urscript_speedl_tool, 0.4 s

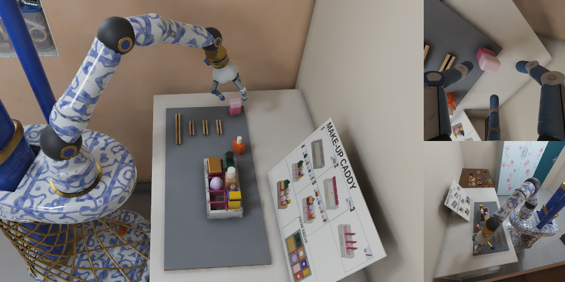R 99 934 1043, 36 93 8, 91 -37 19, 79, tips 0 -47 147, 41 24 147, -41 24 147. Base. Camera 1049, 1 76 65, 100 -2 0

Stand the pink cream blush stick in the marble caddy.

speedl(in_tool([0.002, -0.018, 0.056, 0.00, 0.04, -0.11]), a=5)
rq_move(153)
set_thumb([0.000, 0.030, 0.000])
set_index([-0.025, -0.015, 0.000])
set_middle([0.025, -0.015, 0.000])
set_base([0.000, 0.000, 0.000])
